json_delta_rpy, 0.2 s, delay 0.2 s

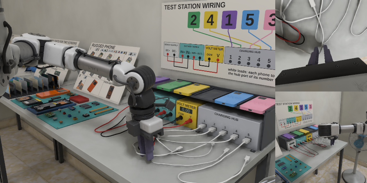R 588 -167 29, 9 -4 -100, -41 -91 0, 18. Camera -11 -479 407, 84 47 -27, 49 -87 -1

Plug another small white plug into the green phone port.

{"arm": {"position": {"x": 25.0, "y": -13.8, "z": 9.4}, "rotation": {"roll": -0.7, "pitch": -1.6, "yaw": -0.6}}}
